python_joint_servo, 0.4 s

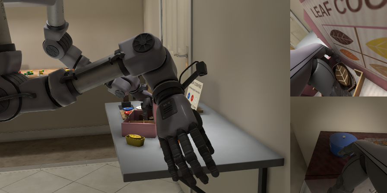R joints 0 2 112 141 87 -80, 479 -304 991, 50 -7 -86, -11 -99 2, 96, tips 15 -12 123, 26 105 124, 5 106 125, -16 106 122, -40 102 103. L joints -22 33 76 -5 -31 83, 313 578 823, 14 -10 -98, -55 -83 0, 53, tips 15 0 124, 25 -92 126, 5 -44 68, -11 -41 61, -27 -38 55. Torso joints 623. Base. Camera 421 -911 1247, -9 97 -21, 100 9 -3
right.servo_j([-0.005, 0.035, 1.956, 2.459, 1.525, -1.393])
right.gripper.move(0.096)
right.move_thumb(0.015, -0.012, 0.123)
right.move_index(0.026, 0.105, 0.124)
right.move_middle(0.005, 0.106, 0.125)
right.move_ring(-0.016, 0.106, 0.122)
right.move_little(-0.040, 0.102, 0.103)
left.servo_j([-0.384, 0.581, 1.326, -0.089, -0.537, 1.446])
left.gripper.move(0.053)
left.move_thumb(0.015, 0.000, 0.124)
left.move_index(0.025, -0.092, 0.126)
left.move_middle(0.005, -0.044, 0.068)
left.move_ring(-0.011, -0.041, 0.061)
left.move_little(-0.027, -0.038, 0.055)
torso.move(0.623)
base.move(0.000, 0.000, 0.000)

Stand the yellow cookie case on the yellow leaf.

right.servo_j([-0.005, 0.034, 1.956, 2.458, 1.525, -1.393])
left.servo_j([-0.458, 0.654, 1.459, -0.048, -0.611, 1.491])
left.move_thumb(0.015, 0.000, 0.125)
left.move_middle(0.005, -0.044, 0.070)
left.move_little(-0.027, -0.038, 0.056)
